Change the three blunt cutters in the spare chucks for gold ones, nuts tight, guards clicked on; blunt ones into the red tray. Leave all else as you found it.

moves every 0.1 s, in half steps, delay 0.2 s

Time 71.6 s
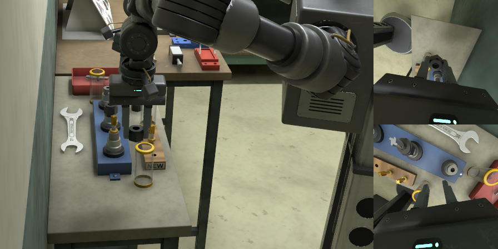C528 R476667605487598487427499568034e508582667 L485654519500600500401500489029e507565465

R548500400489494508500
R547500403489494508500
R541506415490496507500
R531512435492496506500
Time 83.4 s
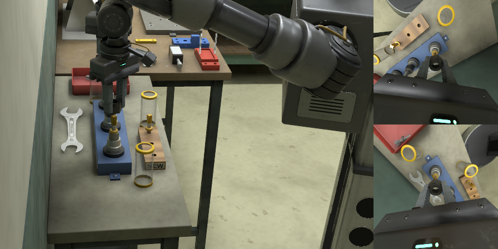C528 R460658614500600500599500484029e511565647 L470658554500600500440500420029e491567500

hold
hold
hold
R501514502 L500514500
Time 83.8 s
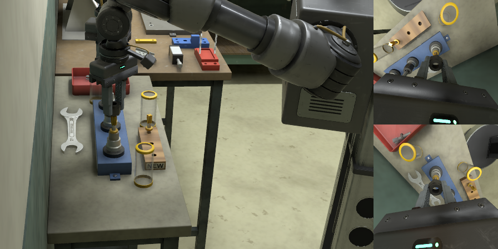C528 R461658613500600500599500484029e511566647 L470658554500600500440500420029e491568500

R501530502 L502530499
R502542499 L502542499
R499546498 L500544500
R499542498 L500540500
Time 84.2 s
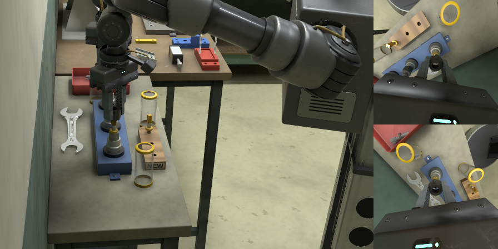C528 R461665614500600500599500483029e509570648 L470665554500600500440500420029e489572500

R500532500 L500532500
R498518501 L498518501
L497508500
R502500499 L502500499
